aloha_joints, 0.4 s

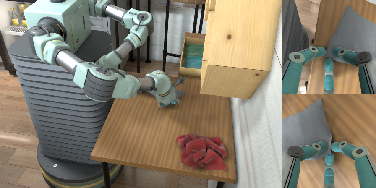R joints 89 38 -112 95 -88 40 -66, 549 -93 24, 17 55 -82, 27 -82 -50, 12, tips 0 -15 146, 11 7 146, -12 7 146. L joints 86 -17 -112 104 -138 132 116, 311 -23 23, 17 55 -82, 69 53 50, 17, tips 0 17 147, 14 -8 147, -14 -8 147. Torso joints 261. Base. Camera 621 -1096 846, -16 77 -62, 98 21 0
[1.509, -0.290, -1.949, 1.808, -2.415, 2.309, 2.032, 0.12, 0.000, 0.017, 0.147, 0.014, -0.008, 0.147, -0.014, -0.008, 0.147, 1.548, 0.670, -1.954, 1.662, -1.541, 0.696, -1.151, 0.08, 0.000, -0.015, 0.146, 0.011, 0.007, 0.146, -0.012, 0.007, 0.146, 0.261, 0.000, 0.000, 0.000]

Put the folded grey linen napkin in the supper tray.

[1.513, -0.320, -1.937, 1.795, -2.404, 2.322, 2.038, 0.20, 0.000, 0.022, 0.147, 0.020, -0.011, 0.147, -0.019, -0.012, 0.147, 1.554, 0.699, -1.946, 1.663, -1.517, 0.717, -1.200, 0.21, 0.000, -0.023, 0.146, 0.020, 0.011, 0.146, -0.020, 0.011, 0.146, 0.261, 0.000, 0.000, 0.000]
